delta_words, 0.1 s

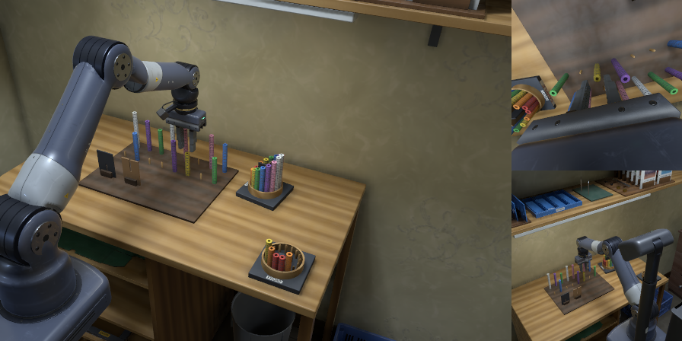R -171 717 1202, 0 100 0, -91 0 40, 28. Base. Camera 831, 3 55 83, 100 -5 0

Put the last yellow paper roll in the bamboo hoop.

R down 3 away 1 tipaway 0 B500500500
